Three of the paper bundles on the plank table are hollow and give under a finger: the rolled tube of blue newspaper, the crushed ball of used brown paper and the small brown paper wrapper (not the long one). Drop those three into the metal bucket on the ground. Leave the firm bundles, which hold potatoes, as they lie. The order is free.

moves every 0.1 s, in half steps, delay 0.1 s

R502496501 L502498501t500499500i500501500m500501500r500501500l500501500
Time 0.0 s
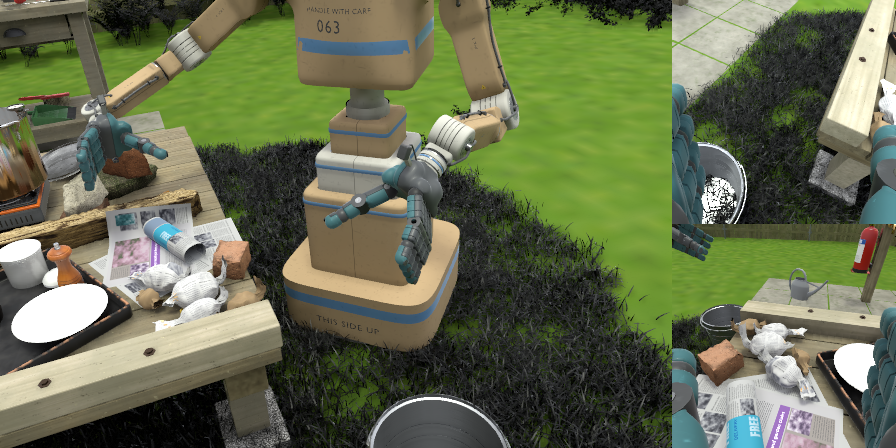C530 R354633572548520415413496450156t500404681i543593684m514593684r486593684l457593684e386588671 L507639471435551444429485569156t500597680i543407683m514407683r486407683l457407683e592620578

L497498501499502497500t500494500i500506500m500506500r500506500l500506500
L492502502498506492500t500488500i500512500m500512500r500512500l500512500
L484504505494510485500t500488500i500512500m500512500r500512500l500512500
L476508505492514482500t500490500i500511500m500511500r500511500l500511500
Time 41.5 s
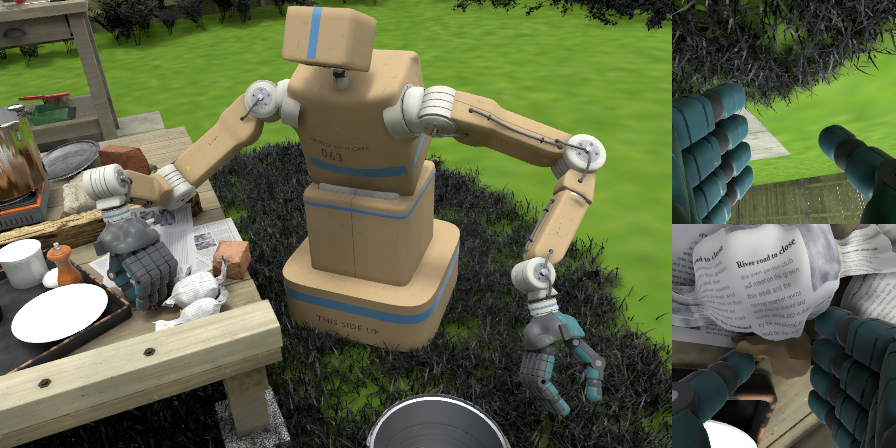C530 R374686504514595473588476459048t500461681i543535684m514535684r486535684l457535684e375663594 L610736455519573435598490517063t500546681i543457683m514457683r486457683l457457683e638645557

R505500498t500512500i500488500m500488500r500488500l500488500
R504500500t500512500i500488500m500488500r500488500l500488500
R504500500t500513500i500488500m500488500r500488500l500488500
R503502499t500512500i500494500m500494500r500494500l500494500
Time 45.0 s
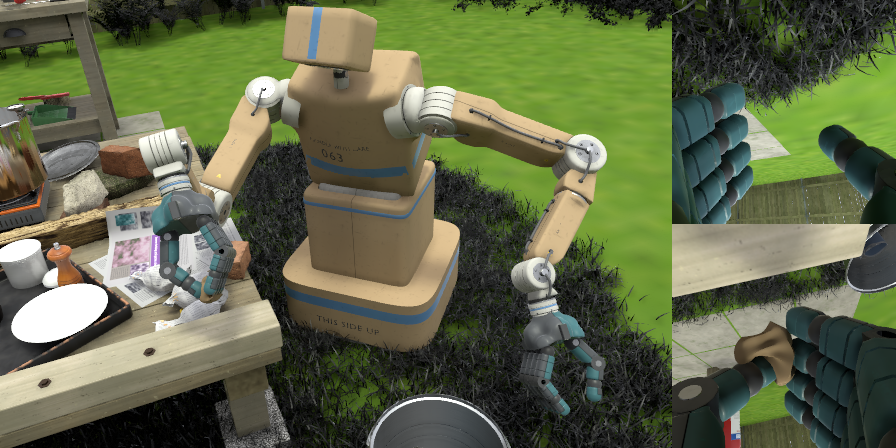C530 R430648455526578443596484523003t500483678i543512682m514512682r486512682l457512682e410656550 L610736455519573435598490517063t500546681i543457683m514457683r486457683l457457683e638645557

R595500453487474502500
R597504458487472499500
R597510462485470498500
R597512465484468496500
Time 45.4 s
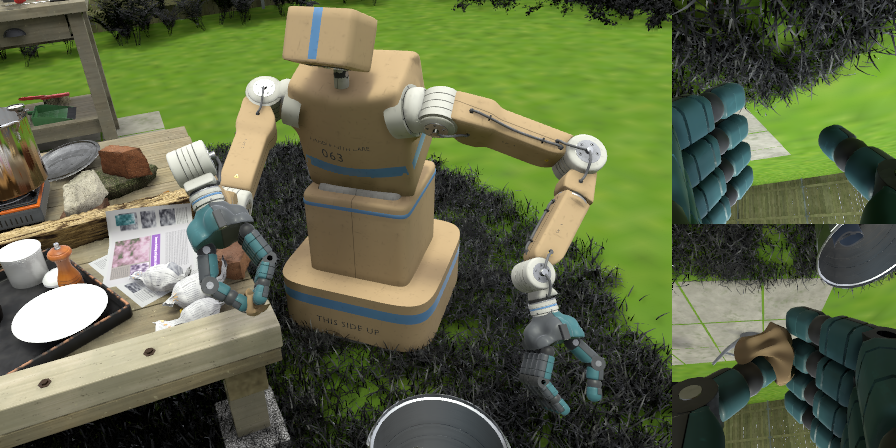C530 R452648444537574443589489544003t500483678i543512682m514512682r486512682l457512682e425655544 L610736455519573435598490517063t500546681i543457683m514457683r486457683l457457683e638645557

R598516472485468494500
R597522479484468491500
R591524485485468487500
R586526491485468485500
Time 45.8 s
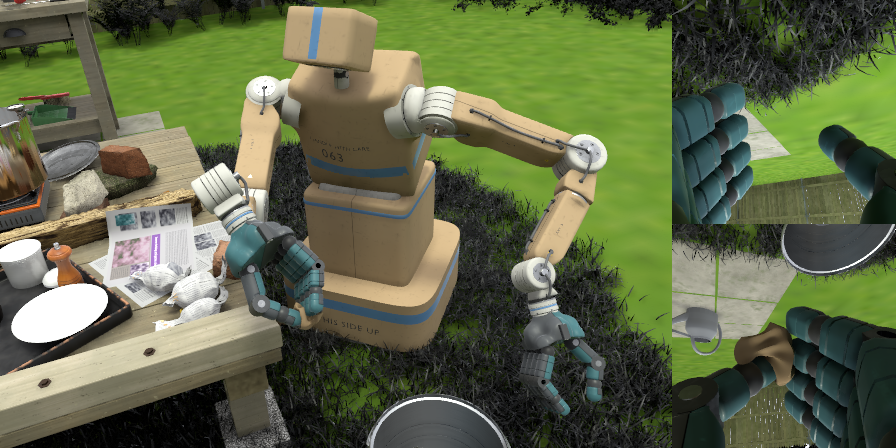C530 R474653438553566447575492566002t500484678i543512682m514512682r486512682l457512682e436655542 L610736455519573435598490517063t500546681i543457683m514457683r486457683l457457683e638645557

R582528498485468482500
R577528502486468481500
R572530506485470478500
R569528511485472478500
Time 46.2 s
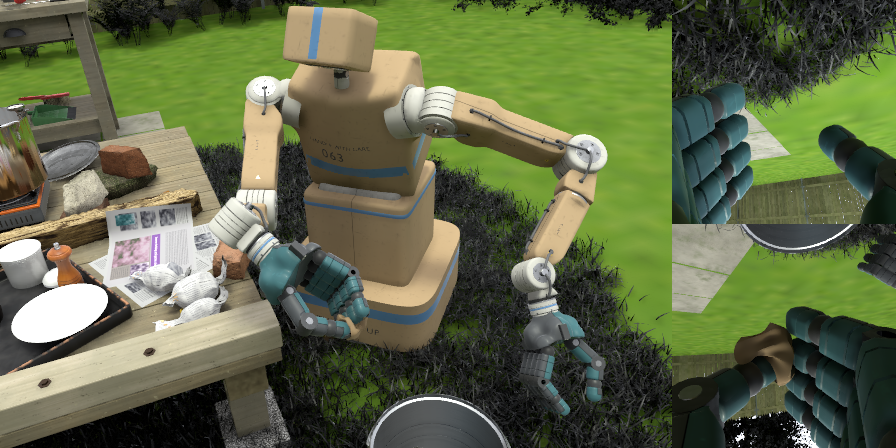C530 R493659437573553456556492583002t500484678i543512682m514512682r486512682l457512682e441657542 L610736455519573435598490517063t500546681i543457683m514457683r486457683l457457683e638645557

R565532516486476476500
R560530520485478473500
R554530523485480473500
R546526524486482476500
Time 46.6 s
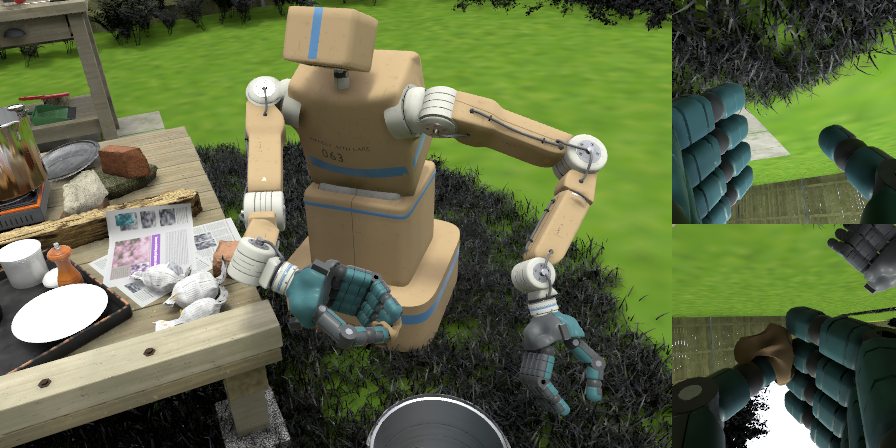C530 R508666440588535467537494593002t500484678i543512682m514512682r486512682l457512682e446659543 L610736455519573435598490517063t500546681i543457683m514457683r486457683l457457683e638645557

R540522522488486480500
R534518521489490482500
R525514521490492485500
R520508518492494489500
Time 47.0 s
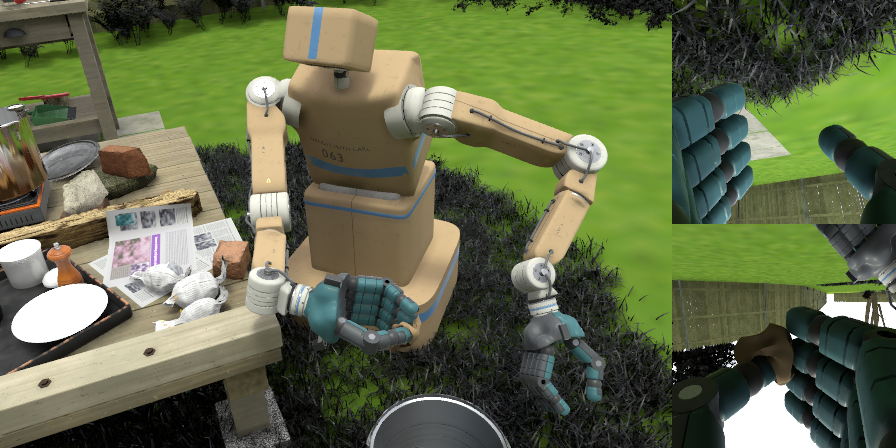C530 R517672444595519474527498596002t500484678i543512682m514512682r486512682l457512682e449661545 L610736455519573435598490517063t500546681i543457683m514457683r486457683l457457683e638645557

R509502512497496494500
R503498506
hold
hold
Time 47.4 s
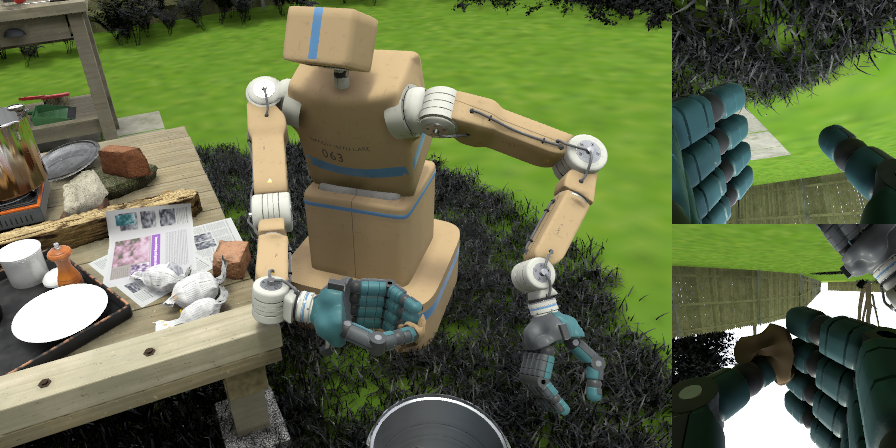C530 R519673445596515476525499597002t500484678i543512682m514512682r486512682l457512682e450661545 L610736455519573435598490517063t500546681i543457683m514457683r486457683l457457683e638645557

R499496511500498500500t500504499
R501494514500496500500t500497500i500505501m500505501r500505501l500505501
R502496517500494500500t500484501i500516501m500516501r500516501l500516501
R502494517500494500500t500476502i500518501m500518501r500518501l500518501
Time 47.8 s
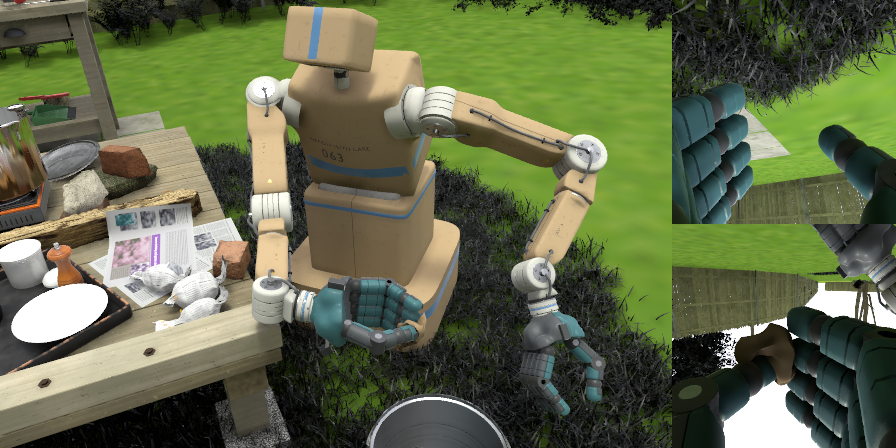C530 R520673447596515478523499597006t500483678i543515683m514515683r486515683l457515683e450661545 L610736455519573435598490517063t500546681i543457683m514457683r486457683l457457683e638645557

R501494514500494500500t500478501i500516500m500516500r500516500l500516500
R501494514t500485501i500514500m500514500r500514500l500514500
R501496514500496500500
R502496513
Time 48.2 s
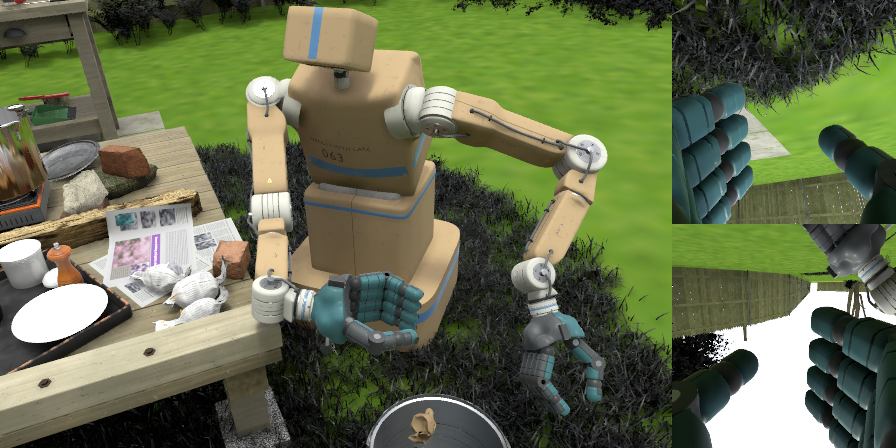C530 R520673449597515481519499598048t500461680i543535684m514535684r486535684l457535684e450661545 L610736455519573435598490517063t500546681i543457683m514457683r486457683l457457683e638645557

R501494507498498499500
hold
hold
hold
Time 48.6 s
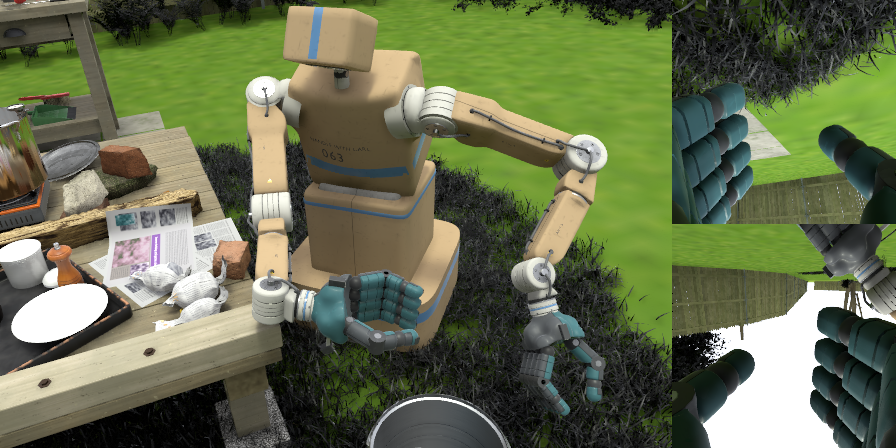C530 R520673450597515483518499598053t500459680i543539684m514539684r486539684l457539684e450661545 L610736455519573435598490517063t500546681i543457683m514457683r486457683l457457683e638645557

hold
hold
hold
R498492503508500502500t500497500i500502500m500502500r500502500l500502500
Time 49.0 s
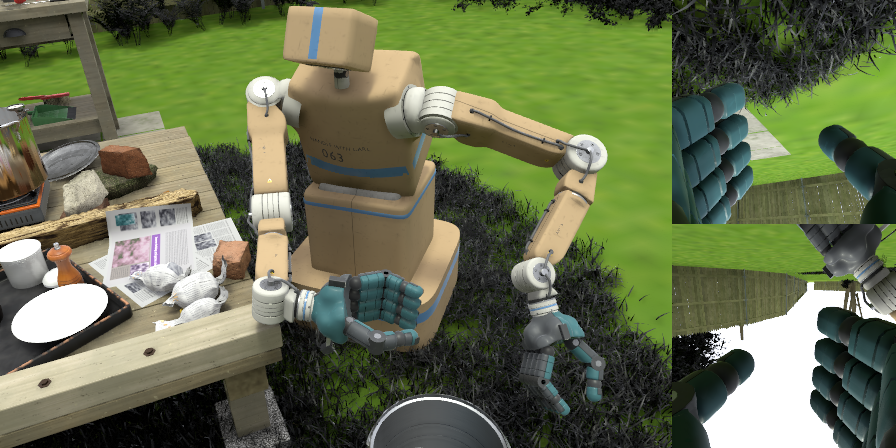C530 R520673450597515483518499598053t500459680i543539684m514539684r486539684l457539684e450661545 L610736455519573435598490517063t500546681i543457683m514457683r486457683l457457683e638645557

R495492502515502502500t500492500i500507500m500507500r500507500l500507500
R491490500521504503500t500487500i500513500m500513500r500513500l500513500
R488488500527504506500t500483500i500516500m500516500r500516500l500516500
R488484498531506506500t500481500i500518500m500518500r500518500l500518500
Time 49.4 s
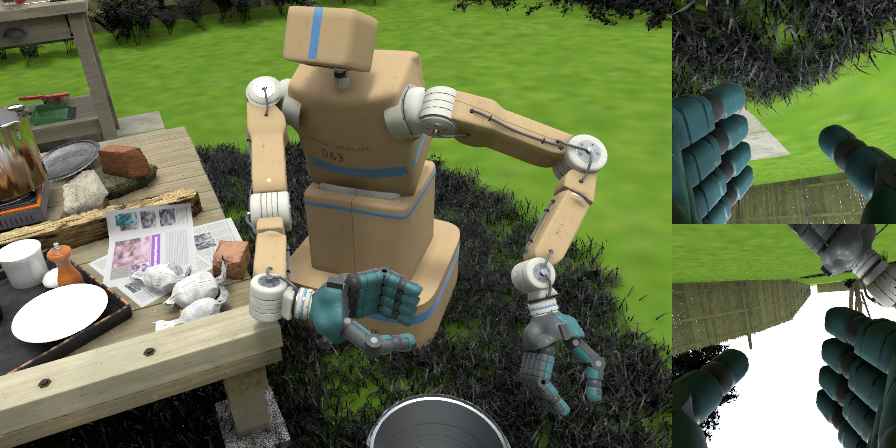C530 R519673449597519483520487597070t500451680i543548684m514548684r486548684l457548684e449660544 L610736455519573435598490517063t500546681i543457683m514457683r486457683l457457683e638645557

R486486497534508505500t500482500i500516500m500516500r500516500l500516500
R485488498536508506500
R485486498536510506500
R484484496533512507500
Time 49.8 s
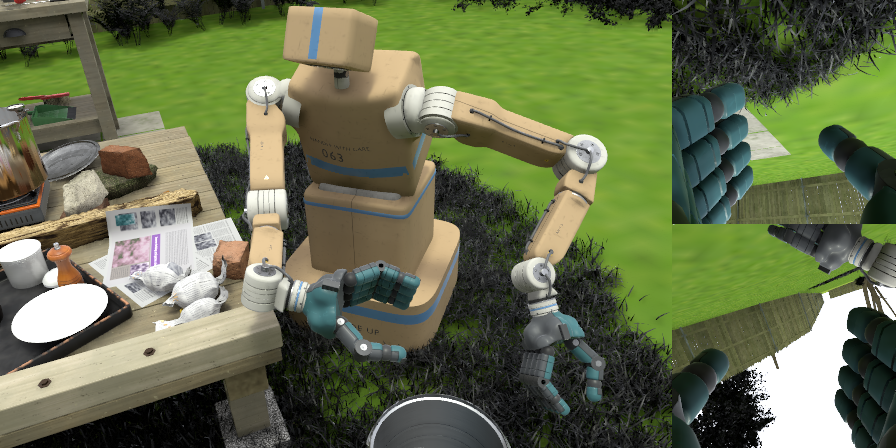C530 R516671448595527483527463589105t500434681i543565684m514565684r486565684l457565684e448657542 L610736455519573435598490517063t500546681i543457683m514457683r486457683l457457683e638645557

R484484496533512507500
R484484496534512505500
R484486496534514505500
R484486496533516507500t500499500
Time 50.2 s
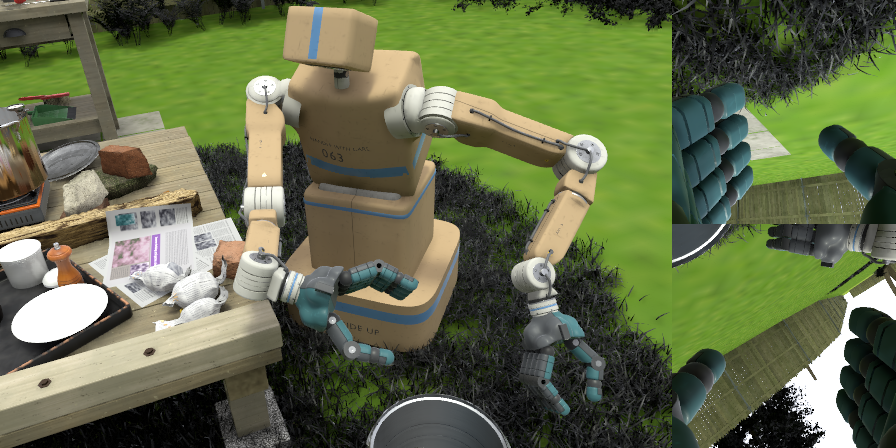C530 R512668446592536482537443573108t500432681i543566684m514566684r486566684l457566684e447654541 L610736455519573435598490517063t500546681i543457683m514457683r486457683l457457683e638645557

R484484496531516506500
R484482496532516504500
R484482496532518504500
R484484496531518506500
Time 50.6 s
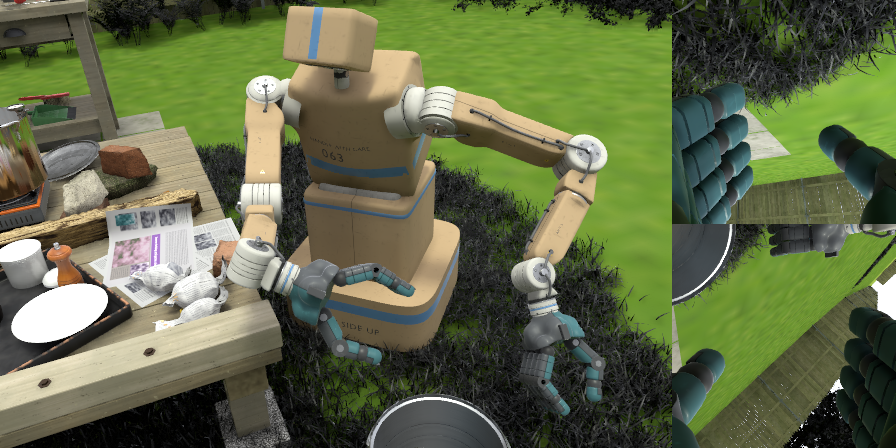C530 R509666444588544480547428551108t500431681i543566684m514566684r486566684l457566684e446651539 L610736455519573435598490517063t500546681i543457683m514457683r486457683l457457683e638645557

R484482496529520505500
R486480497530520503500
R486484497530522503500
R484482496528522504500
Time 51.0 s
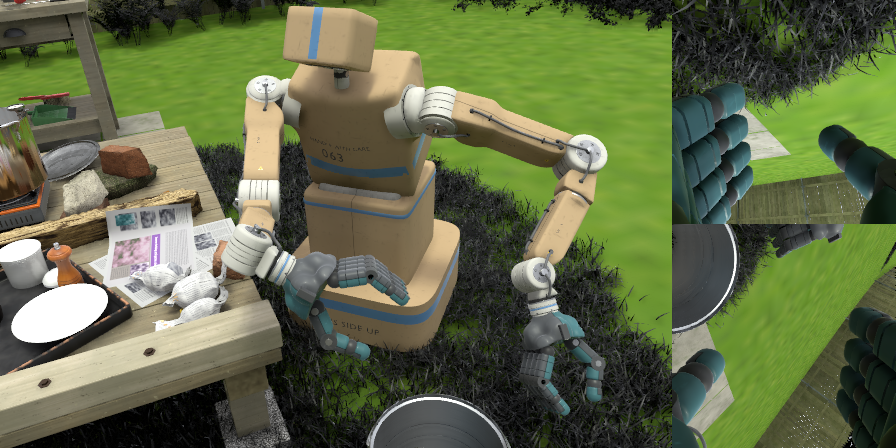C530 R505663442583551478555420525108t500431681i543566684m514566684r486566684l457566684e445648538 L610736455519573435598490517063t500546681i543457683m514457683r486457683l457457683e638645557

R484480496528522504500
R484478496527524501500
R484482496527526501500
R482482495527526501500
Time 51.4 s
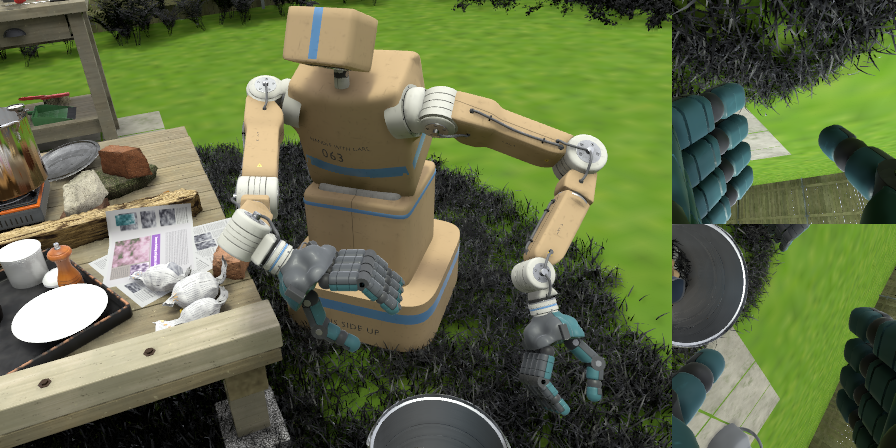C530 R502660440578557475558419497108t500431681i543566684m514566684r486566684l457566684e444645537 L610736455519573435598490517063t500546681i543457683m514457683r486457683l457457683e638645557

R484478496527524501500
R485478498524526502500
R486480497522526501500
R486480497521524500500
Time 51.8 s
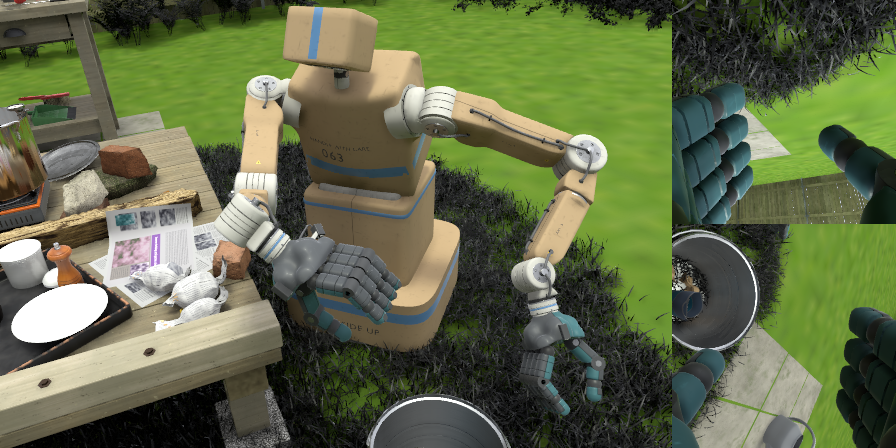C530 R498656438572563471555423469108t500431681i543566684m514566684r486566684l457566684e444642536 L610736455519573435598490517063t500546681i543457683m514457683r486457683l457457683e638645557

R486480497519522499500
R489484499516520500500
R491486500513518501500
R493486501510514499500
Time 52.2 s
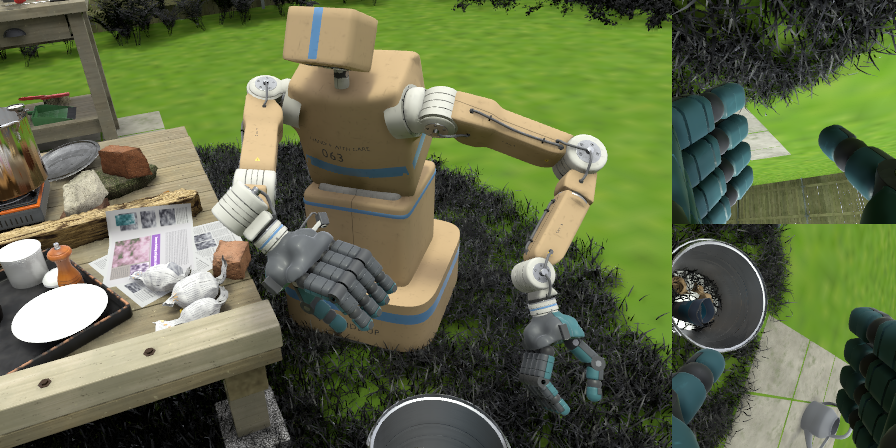C530 R495653437568567469548428450108t500431681i543566684m514566684r486566684l457566684e444640535 L610736455519573435598490517063t500546681i543457683m514457683r486457683l457457683e638645557

R495488502507510499500
hold
hold
hold
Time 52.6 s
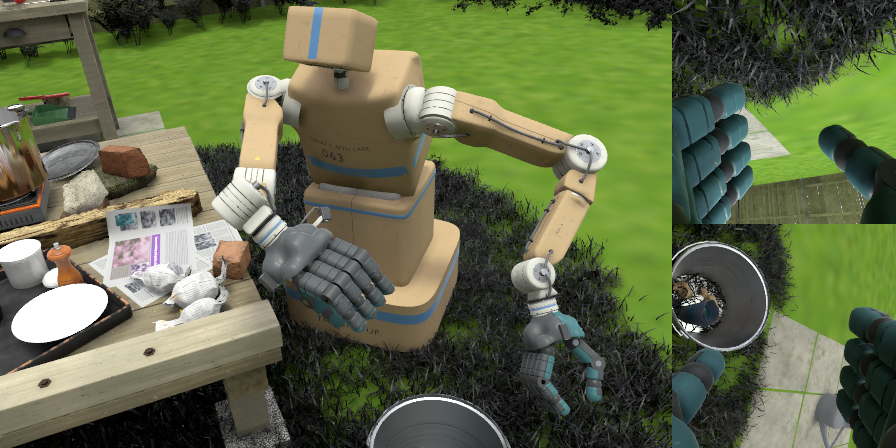C530 R494652436566568468544430444108t500431681i543566684m514566684r486566684l457566684e444639534 L610736455519573435598490517063t500546681i543457683m514457683r486457683l457457683e638645557

hold
hold
R500496504
hold
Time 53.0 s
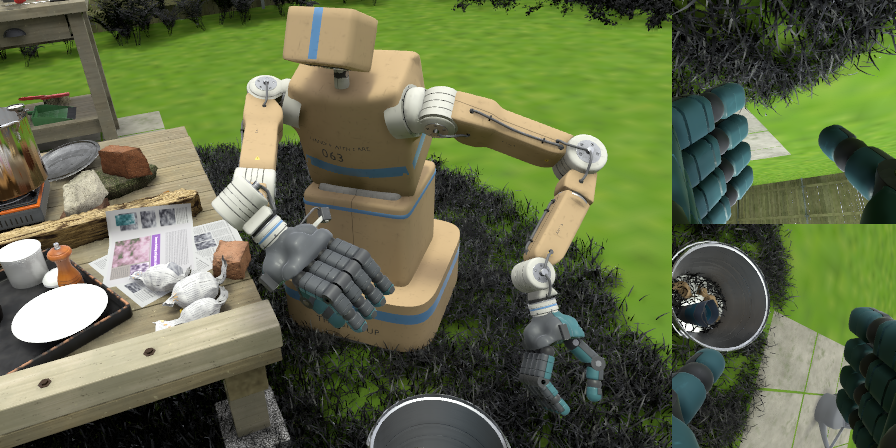C530 R494652436566568468545430444108t500431681i543566684m514566684r486566684l457566684e444639534 L610736455519573435598490517063t500546681i543457683m514457683r486457683l457457683e638645557

hold
R500496504
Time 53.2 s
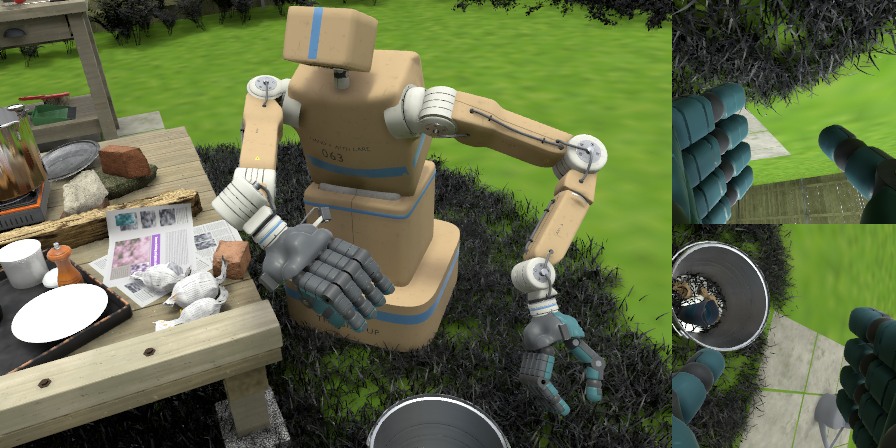C530 R494652437566568468545430444108t500431681i543566684m514566684r486566684l457566684e444639534 L610736455519573435598490517063t500546681i543457683m514457683r486457683l457457683e638645557

done
